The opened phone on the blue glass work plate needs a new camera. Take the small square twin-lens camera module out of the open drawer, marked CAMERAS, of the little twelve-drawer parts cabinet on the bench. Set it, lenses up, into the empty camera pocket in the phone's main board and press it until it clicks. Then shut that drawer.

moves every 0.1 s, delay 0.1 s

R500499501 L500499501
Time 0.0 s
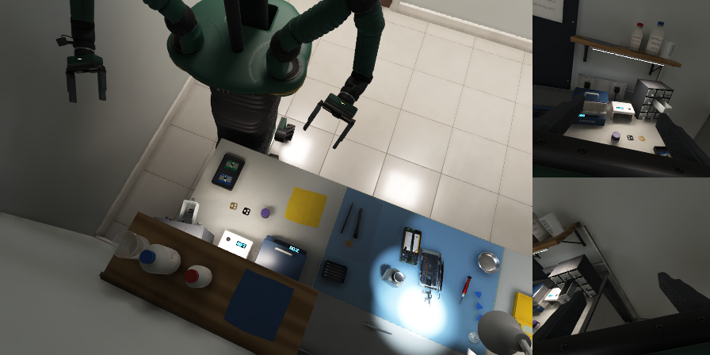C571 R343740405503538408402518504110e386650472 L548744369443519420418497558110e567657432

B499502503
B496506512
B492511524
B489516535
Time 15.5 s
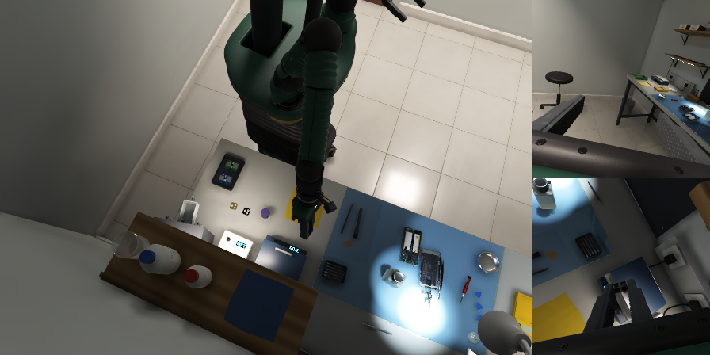C571 R536752287505586450443462428020e537646382 L654744509565518427426498433110e597657540

B550495519
B556495522
B558495523
R499499500 B557495522
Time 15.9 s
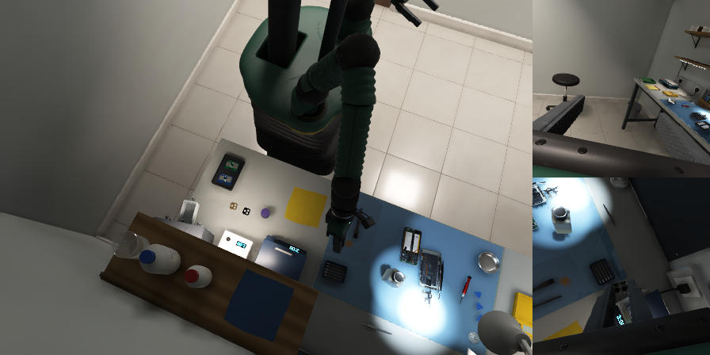C571 R565753275508587451447462424020e559646370 L669744503569519431430498429110e610657531

B551496520
B542497516
B530497511
B516498506
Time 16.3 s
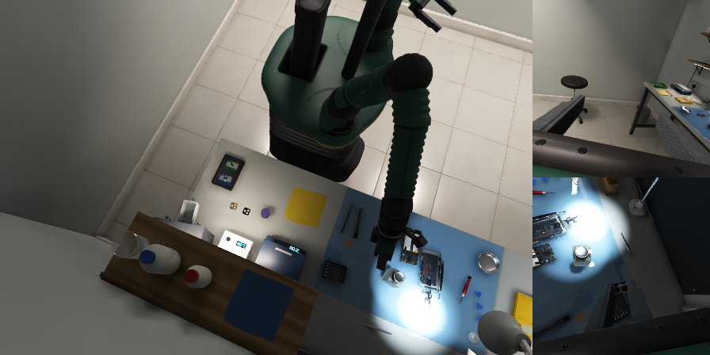C571 R596754263510587452452462421020e583646359 L686745497574519435434497425110e624657523

hold
hold
hold
hold
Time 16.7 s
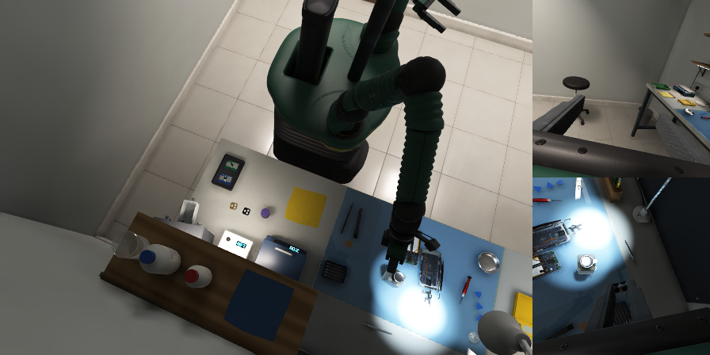C571 R600753262511587451453462421020e588646357 L688744497574519436435498424110e627657521

hold
hold
hold
hold
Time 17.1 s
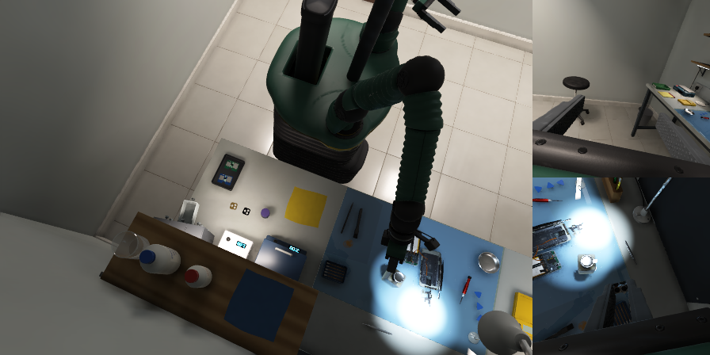C571 R600753262511587451453462421020e588646357 L688745497574519436435497424110e627657521

hold
hold
R507504502502499501500
R515510504505498502500
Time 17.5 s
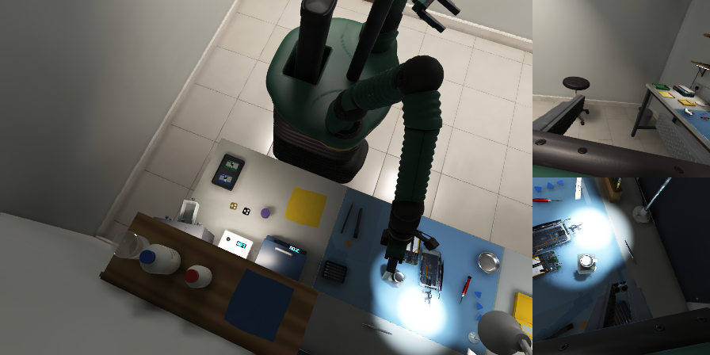C571 R600753262511587451453462421020e588646357 L688744497574519436435497424110e627657521

R525519506508497503500
R534526508510497503500
R537533509512496504500
R536536510512496504500
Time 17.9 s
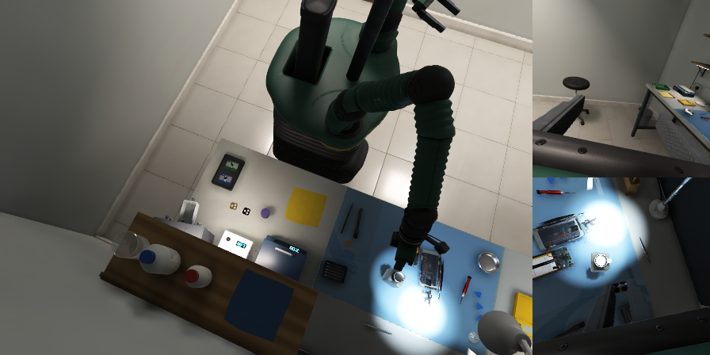C571 R610761265510592461457469415020e596651353 L688744497574519436435497424110e627657521

R534539509511496503500
R532540509510496502500
R529541508509496503500
R528542508509497503500
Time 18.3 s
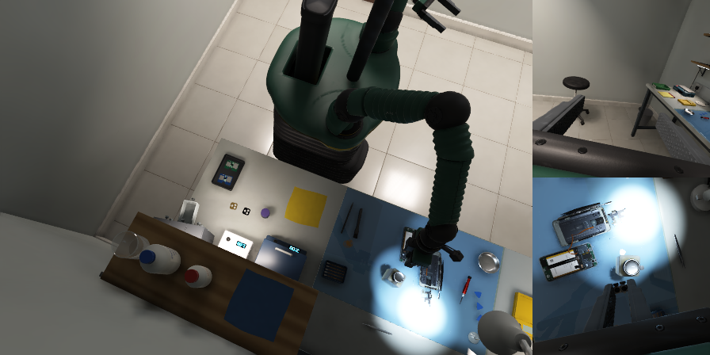C571 R625778268506597478464482409020e609663344 L688744497574519436435497424110e627657521

R527543507508497502500
R526543507508497502500
R524543507507497502500
R522543506507497502500
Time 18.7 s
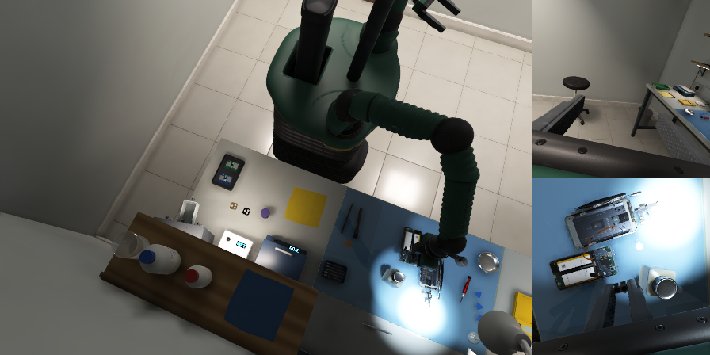C571 R638797271502600491469492405020e619680336 L688744497574519436435497424110e627657521

R517539505505498501500
R511533503503499500500
R505525501
R501518500
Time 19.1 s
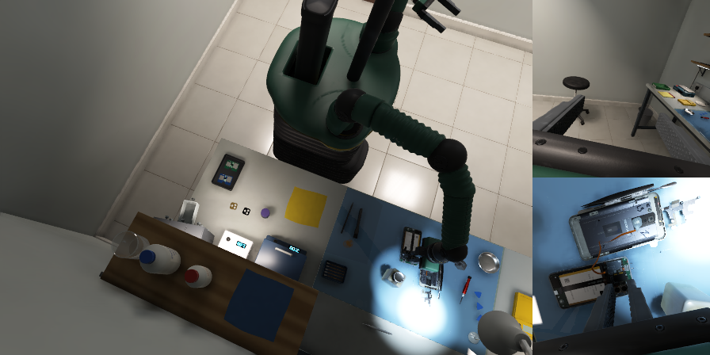C571 R645814274499600500472500404020e624697331 L688744497574519436435497424110e627657521

R499512500
R499507500
R499502500
R499500500
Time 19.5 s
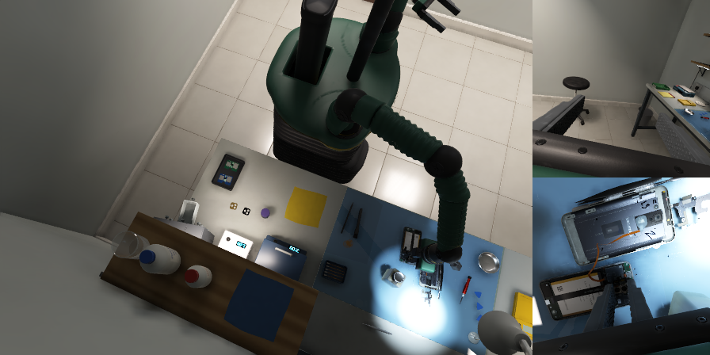C571 R646821274500600500472500404020e625702330 L688744497574519436435498424110e627657521

hold
hold
R499500501
R499501501
R499502501
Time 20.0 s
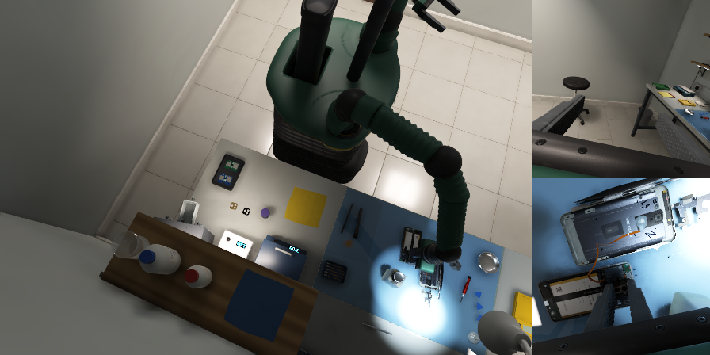C571 R646821274500600500472500404020e625702329 L688744497574519436435497424110e627657521

R499502500
R499502500
R499502500
hold
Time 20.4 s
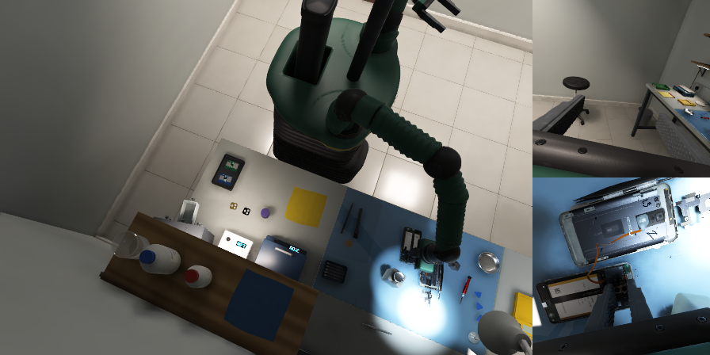C571 R646823274500600500472500404020e625703329 L688744497574519436435497424110e627657521

hold
hold
R499498500500500500508
R499497500
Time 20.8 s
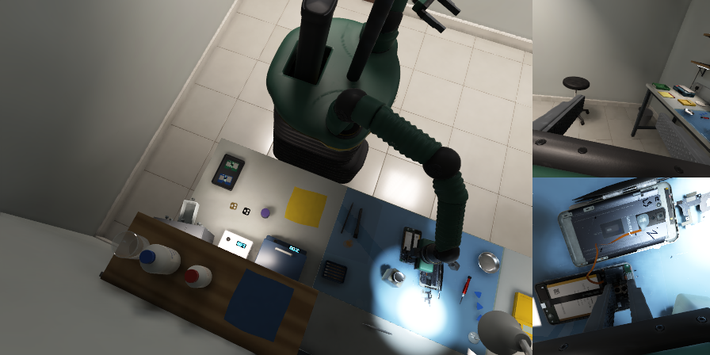C571 R646823274500600500472500404020e625703329 L688744497574519436435497424110e627657521

R499495500
R499494501
hold
hold
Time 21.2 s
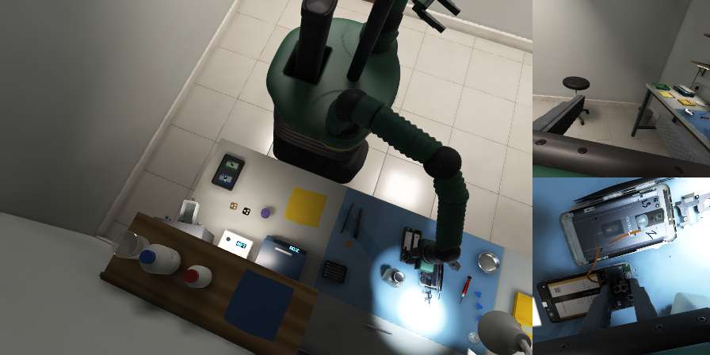C571 R646822274500600500472500404028e625702329 L688744497574519436435497424110e627657521

hold
R500499500500500500472
hold
R500499500
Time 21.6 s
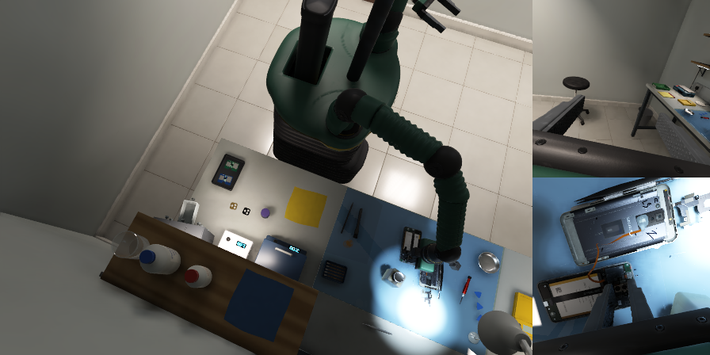C571 R646822274500600500472500404014e625702330 L688744497574519436435497424110e627657521

hold
R499500500
R499503500
R499505500
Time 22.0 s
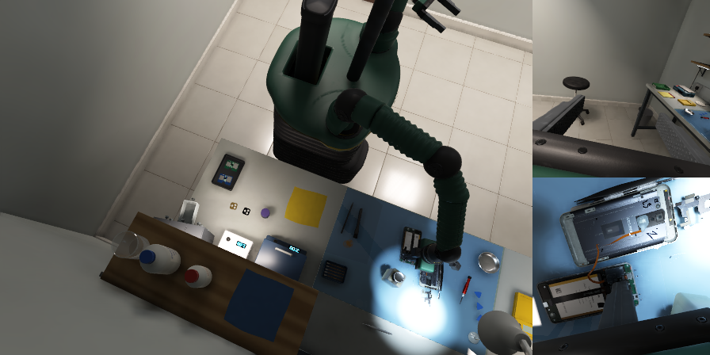C571 R646822274500600500472500404000e625703330 L688744497574519436435497424110e627657521

R500505500
R500508500
R500511500
R499513500
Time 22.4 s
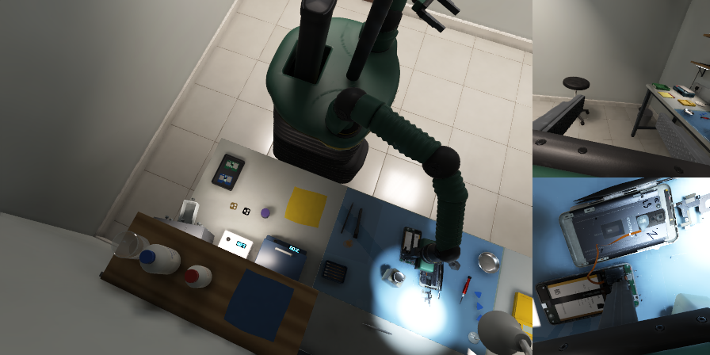C571 R646823274500600499472499404000e625704329 L687744498574518436435497424110e627657522

R499513500
R500514500
R500515500
R499516500
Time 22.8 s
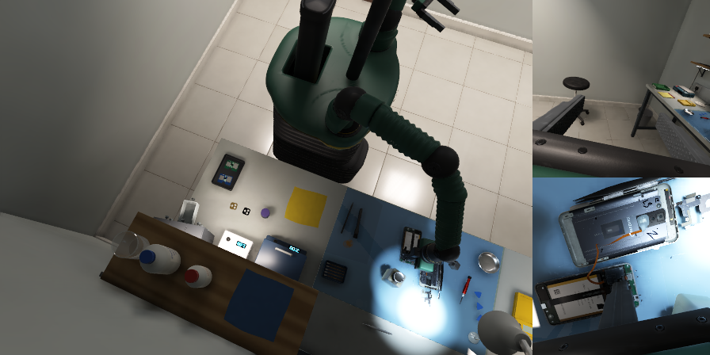C571 R646823274500600499472499404000e625705329 L687745498574518436435497424110e627657522

hold
hold
hold
R498503500
R496489500
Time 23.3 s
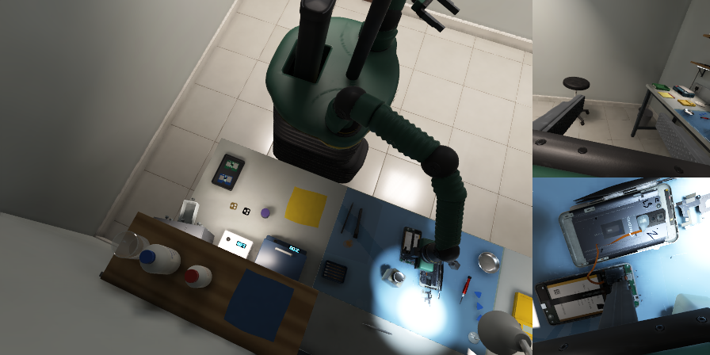C571 R646823274500600499472499404000e625705329 L687745498574518436435497424110e627656521

R494468500
R491449502
R485443505
R478445505
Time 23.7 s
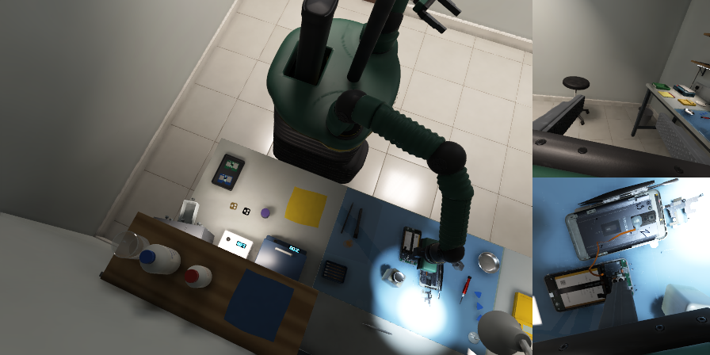C571 R644812273500600499472499404000e623694331 L688744496574519436435498424110e627657521

R471451503497503499500
R465457501494507498500
R459461501492509498500
R454464502491509498500
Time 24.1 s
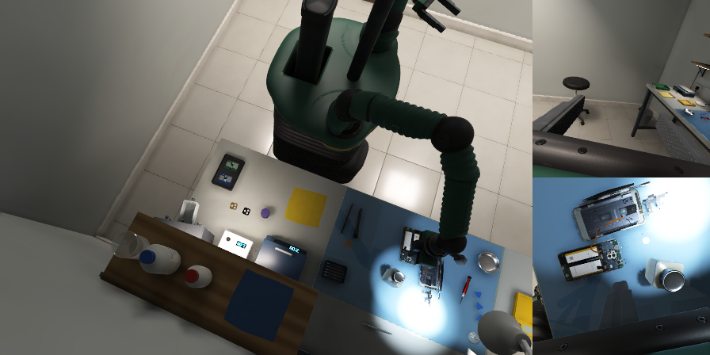C571 R633791275502600494467495406000e617674338 L688744497574519436435497424110e627657521

R451467502491509498500
R450469502491509497500
R449471503492509498500
R448473504492509499500
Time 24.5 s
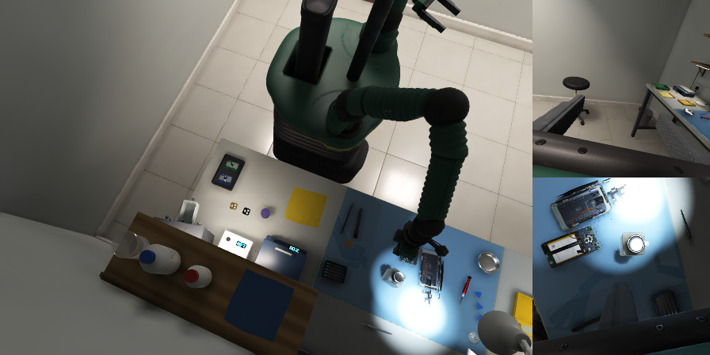C571 R613777276505598480455484412000e605658347 L688744497574519436435497424110e627657521

R448475505493509500500
R447476506493509500500
R446478507493510500500
R445480509493510500500
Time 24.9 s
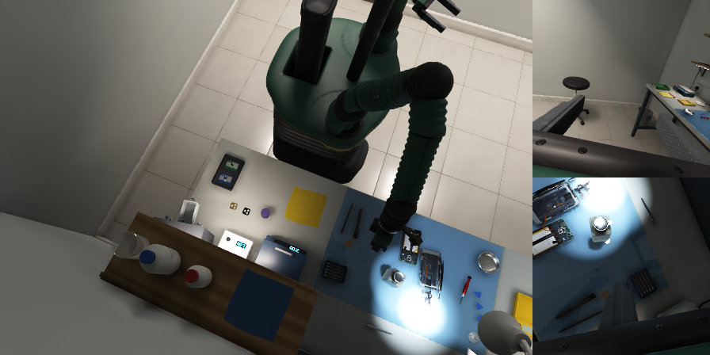C571 R591766278503595468443475421000e592648356 L688744497574519436435497424110e627657521

R444481510494510501500
R444483510494509501500
R444486511495509501500
R444488513497510501500
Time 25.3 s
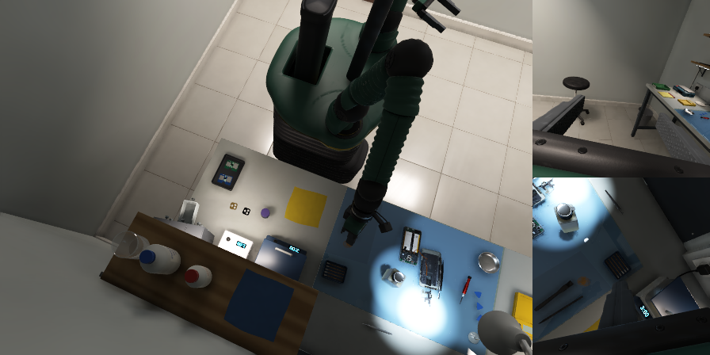C571 R568758282498591459433468433000e580642366 L688744497574519436435497424110e627657521

R444490514498510501500
R443492515498510501500
R443494516497510501500
R443496517498510501500
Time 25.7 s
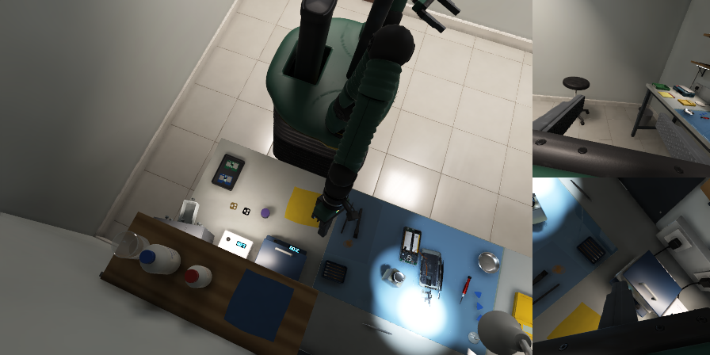C571 R545754289491589455424465445000e571640373 L688744497574519436435497424110e627657521

R444498518499509500500
R445501519499509499500
R446504520500510498500
R447505521500510498500
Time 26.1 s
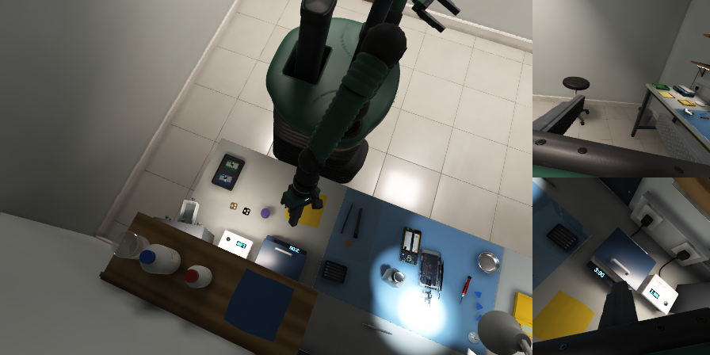C571 R521753297486588454417464457000e568640372 L688744497574519436435497424110e627657521

R447507521500510498500
R447509522500509498500
R448511522498509498500
R449513522496510498500
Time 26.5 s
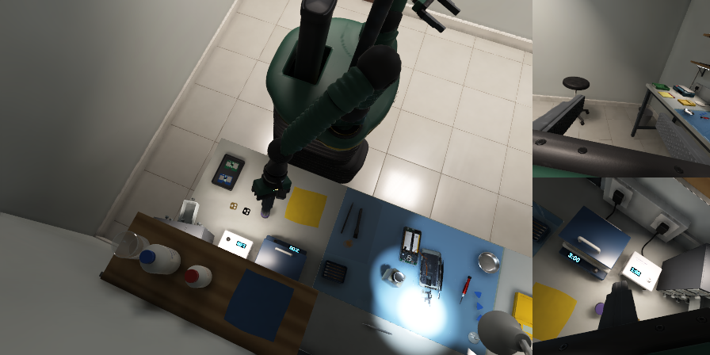C571 R499756307483588457411468469000e563644359 L688744497574519436435497424110e627657521

R449514523496510499500
R450516523496510499500
R451518523496510499500
R452520523496510499500
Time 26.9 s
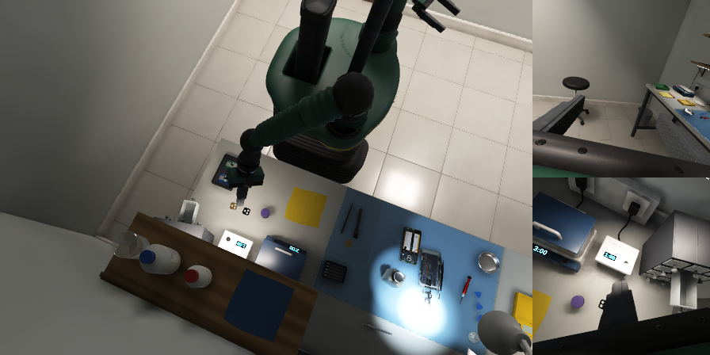C571 R477763316480587454406469484000e549652348 L688744497574519436435497424110e627657521

R453522523495509500500
R454523523495509500500
R455525524495510500500
R457526523495510500500
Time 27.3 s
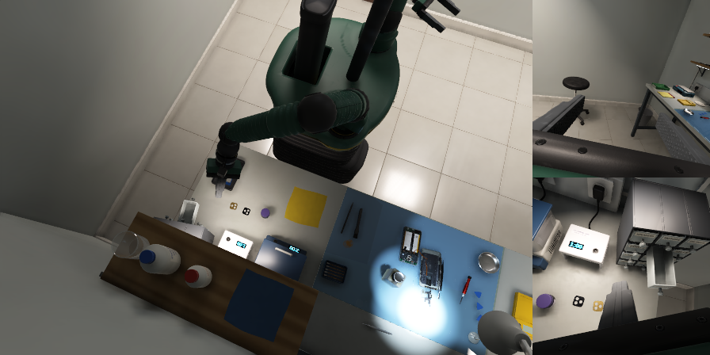C571 R456772326475584452405470499000e531664345 L687744497574519436435498424110e627657521

R458527522496509500500
R460525521496509500500e467536506
R469520517496507501500e477532501
R479513511498505501500e486523500
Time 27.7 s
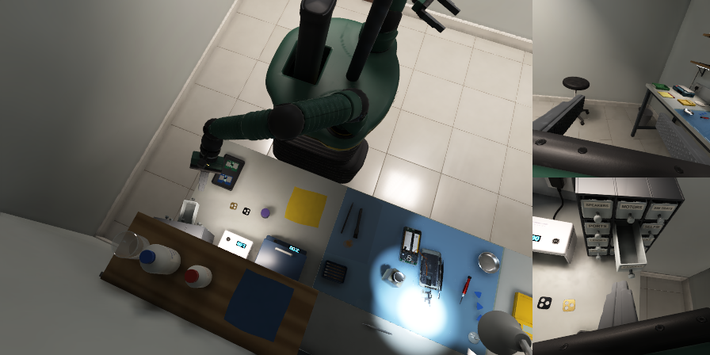C571 R440783335470581450405472512000e514679347 L687744497574519436435498424110e627657521

R490505504499503501500
hold
hold
hold
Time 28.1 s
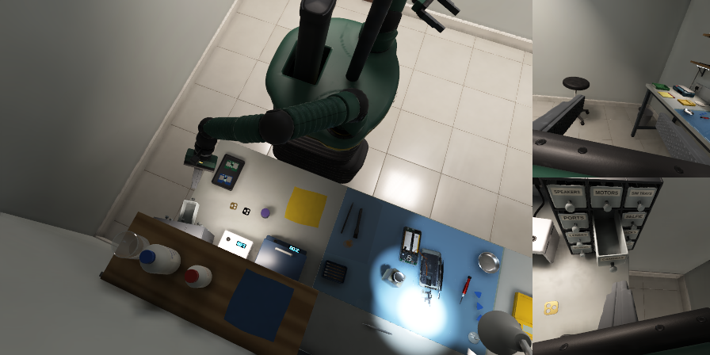C571 R432788339466579449406472518000e510685348 L687744497574519436435498424110e627657521

hold
hold
hold
R503498499
hold
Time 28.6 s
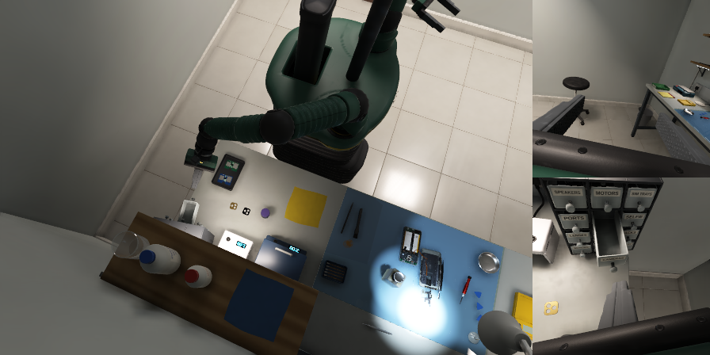C571 R432788339466579450406471519000e511685348 L687744497574519436435498424110e627657521

hold
hold
R500500497
R499502494
R499505489
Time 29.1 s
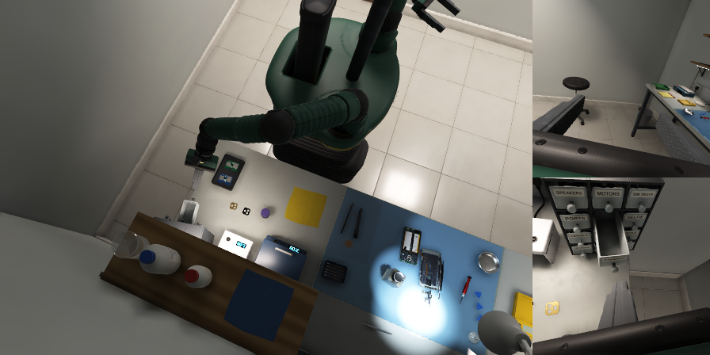C571 R433788339466579450406471519000e511684347 L687744497574519436435498424110e627657521

R499507485
R498508483499500500500
R497507484
R499506488
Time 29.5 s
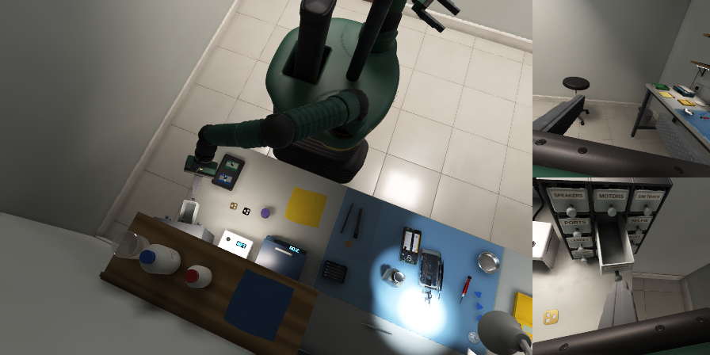C571 R432791333466579449406472519000e511687346 L687744497574519436435498424110e627657521

R500503491
hold
hold
hold
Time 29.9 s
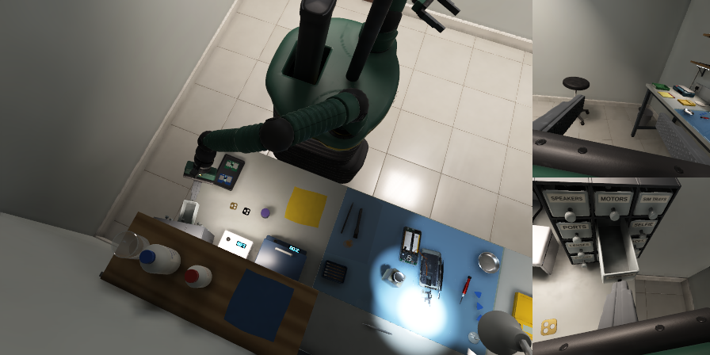C571 R431794329466579449406472519000e510689344 L687744497574519436435498424110e627657521

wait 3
R500499501
hold
hold
R501498500
hold
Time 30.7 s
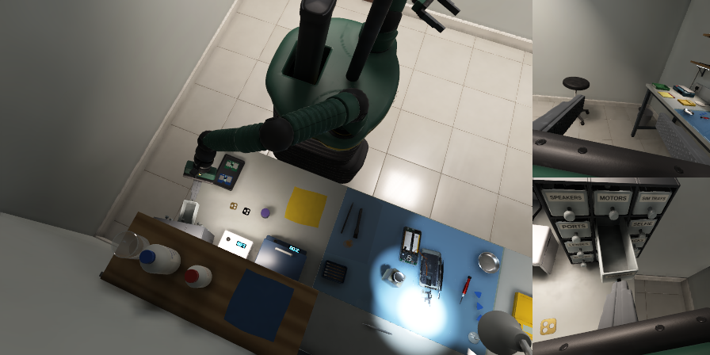C571 R431794330466579449406472519000e510689345 L687744497574519436435498424110e627657521

R501500500
R501501499
R501501499
R501501498
R500501495
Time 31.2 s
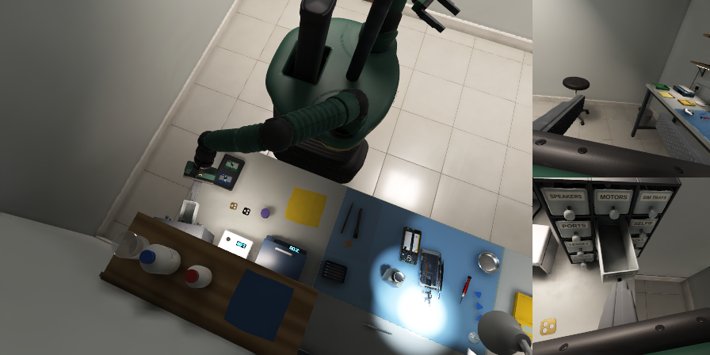C571 R431794330466579449406472519000e510689344 L687744497574519436435498424110e627657521

R499500492
R498501488
R498501485
R498502484
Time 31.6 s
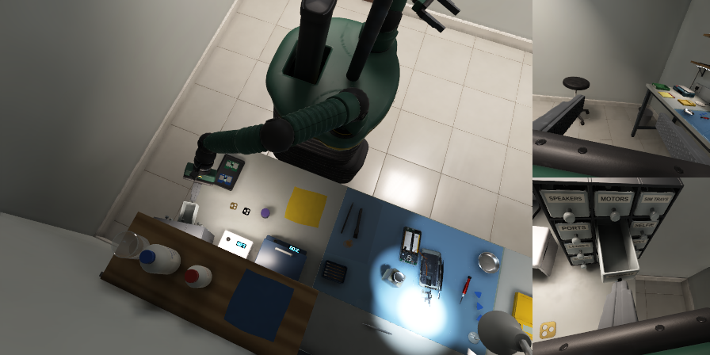C571 R431794327466579449406472519000e510690344 L688744497574519436435497424110e627657521

R498502485
R499502490
hold
hold
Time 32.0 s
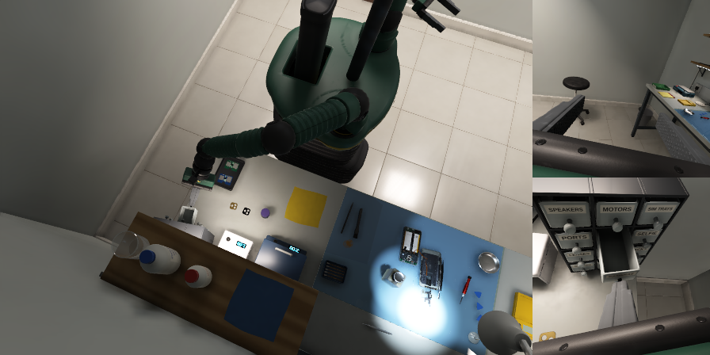C571 R430794323466579449406471519000e511691342 L688745497574519436435497424110e627657521

R500502495
R498503489
R497503482
R496503477
R495503473
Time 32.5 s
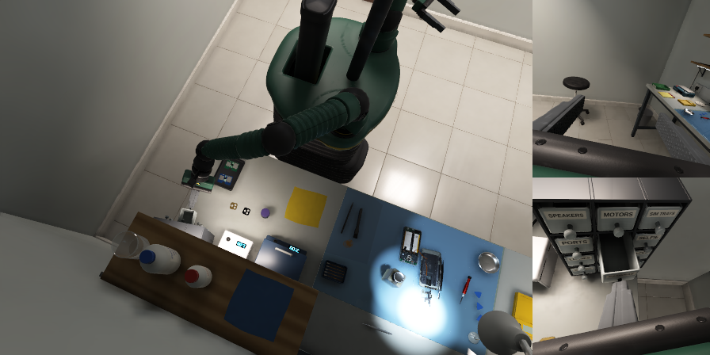C571 R429794320466579449406471519000e511692341 L688745497574519436435497424110e627657521

R495504472
R495504473
R497504479
R498504485
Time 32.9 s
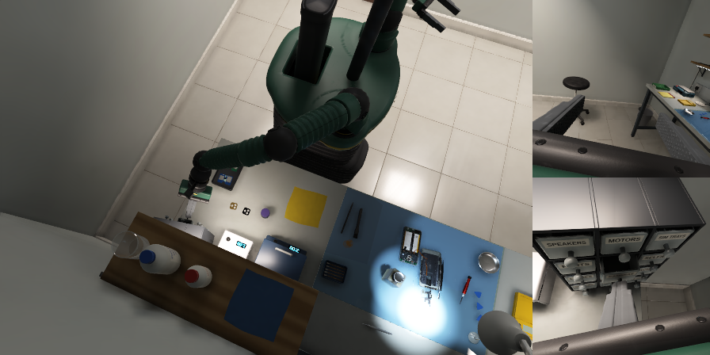C571 R427794311466579449406471519000e512694339 L688745497574519436435497424110e627657521

R499505490
R499505493
R500504494
R499504493
